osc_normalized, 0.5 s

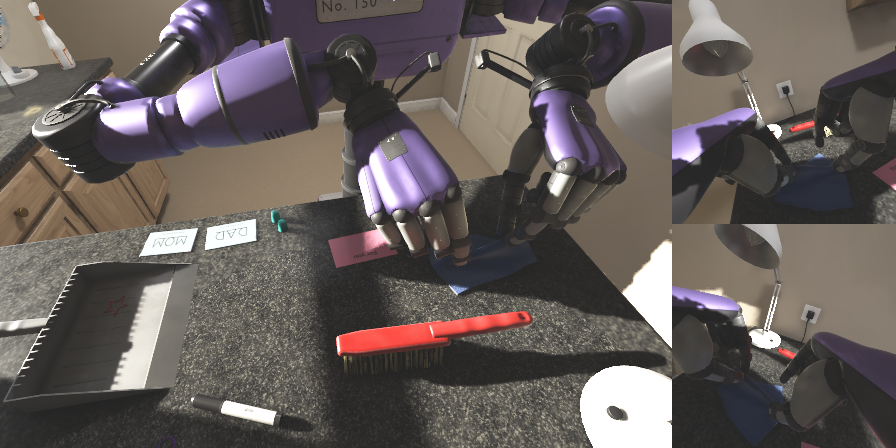R 708 20 981, 17 37 -91, 98 -1 17, 27, tips 26 44 217, 27 120 220, 11 75 129, -17 70 115, -37 68 104. L 710 134 986, 24 -37 -89, -96 1 -26, 0, tips 28 -70 215, 29 -98 217, 11 -79 109, -17 -75 98, -38 -73 89. Camera 1068 -201 1423, -71 5 -70, 14 99 -7

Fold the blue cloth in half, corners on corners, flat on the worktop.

[-0.004, 0.050, -0.070, 0.003, 0.290, 0.001, 0.68, -0.001, 0.009, 0.003, 0.000, 0.000, 0.000, -0.006, 0.006, -0.001, 0.000, 0.000, 0.000, 0.000, 0.000, 0.000, -0.002, 0.017, -0.050, -0.004, 0.159, -0.003, 1.00, 0.000, 0.000, 0.000, 0.000, 0.000, 0.000, 0.000, 0.000, 0.000, 0.000, 0.000, 0.000, 0.000, 0.000, 0.000]
